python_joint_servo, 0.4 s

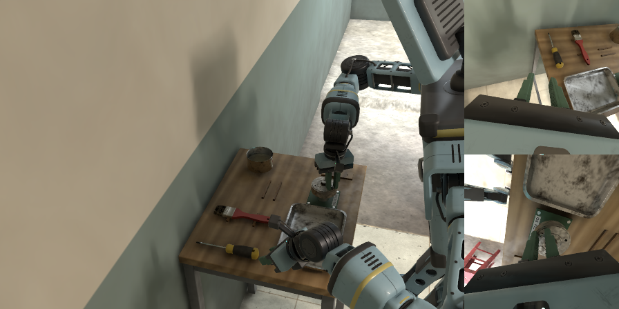R joints 95 26 -99 117 -102 82 -28, 349 -68 82, 1 0 -100, 86 51 1, 14. L joints 1 74 9 128 -112 53 11, 438 365 179, 64 -30 -71, -42 -91 0, 31. Torso joints 496. Base. Camera 209 1133 1053, 30 -76 -57, -94 -33 -7
right.servo_j([1.665, 0.460, -1.733, 2.049, -1.786, 1.428, -0.492])
right.gripper.move(0.014)
left.servo_j([0.025, 1.299, 0.161, 2.226, -1.947, 0.924, 0.197])
left.gripper.move(0.031)
torso.move(0.496)
base.move(0.000, 0.000, 0.000)

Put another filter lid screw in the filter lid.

right.servo_j([1.720, 0.532, -1.711, 2.109, -1.728, 1.449, -0.382])
left.servo_j([0.028, 1.300, 0.159, 2.229, -1.949, 0.925, 0.201])
